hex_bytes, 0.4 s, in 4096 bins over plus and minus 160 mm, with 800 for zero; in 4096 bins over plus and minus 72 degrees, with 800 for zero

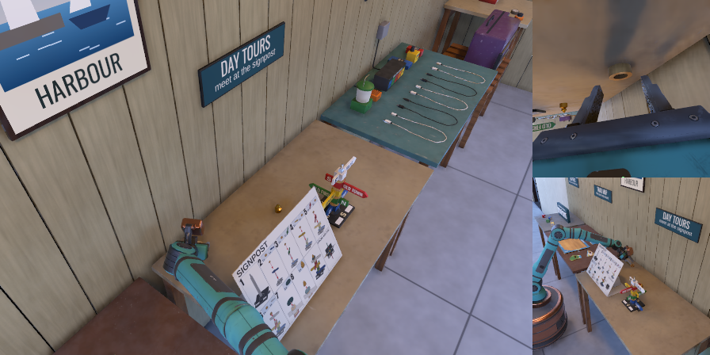R -220 1164 852, 8 67 74, -99 0 11, 60. Base. Camera 1203, 1 70 72, 100 -2 0

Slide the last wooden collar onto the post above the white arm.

8077F980D802804801744800800800
